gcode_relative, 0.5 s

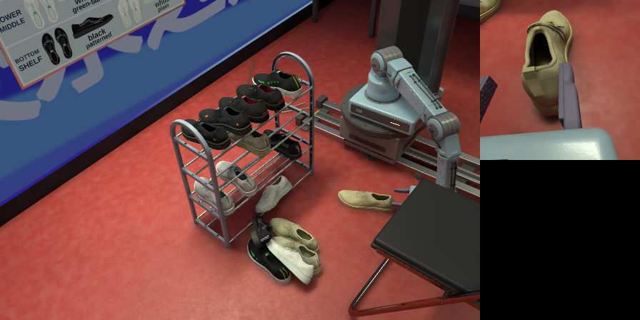R 353 259 90, 34 -93 -14, -94 -34 2, 72. Base. Camera 1738 748 1593, -51 -54 -67, -66 75 -10

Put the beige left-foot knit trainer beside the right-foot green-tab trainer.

G91 G1 X-12.7 Y14.2 Z-33.2 A0.5 B-0.7 C0.0 S72.0
